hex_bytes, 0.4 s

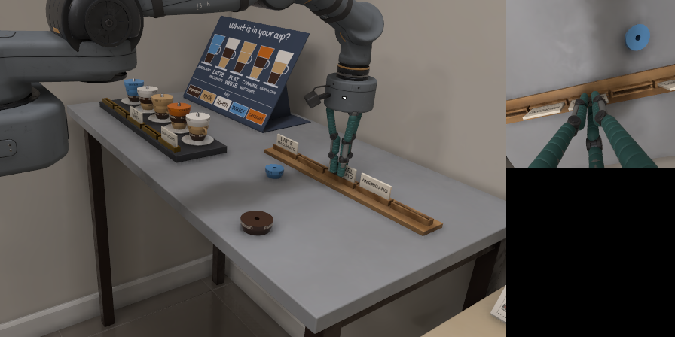R 208 405 969, 0 100 0, -92 -1 40, 10. Base. Camera 444, 2 39 92, 100 -5 0

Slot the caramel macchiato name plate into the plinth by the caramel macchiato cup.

7FC807707800800800FF7800800800
